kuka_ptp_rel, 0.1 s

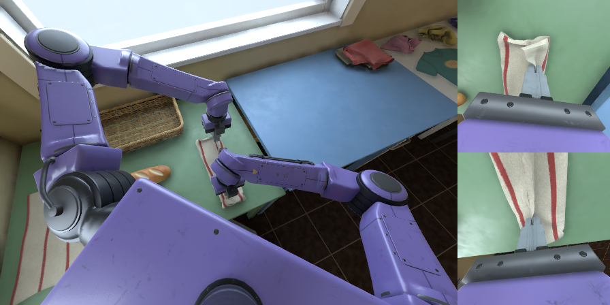R joints 69 2 84 109 35 108 27, 255 106 822, -3 3 -100, 73 -68 -4, 3. L joints 116 52 46 117 73 80 81, 425 238 849, -7 6 -100, 73 -68 -9, 2. Torso joints 728. Base. Head 26 62. Camera 108 28 1425, 42 20 -88, 43 -90 0

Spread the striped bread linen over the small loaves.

R: PTP_REL {A1 -0.06, A2 -0.82, A3 -0.56, A4 -0.52, A5 -0.42, A6 0.08, A7 0.35}
R: GRIP(5.2)
L: PTP_REL {A1 -0.04, A2 -0.33, A3 0.24, A4 -0.43, A5 0.30, A6 0.15, A7 -0.23}
L: GRIP(4.7)
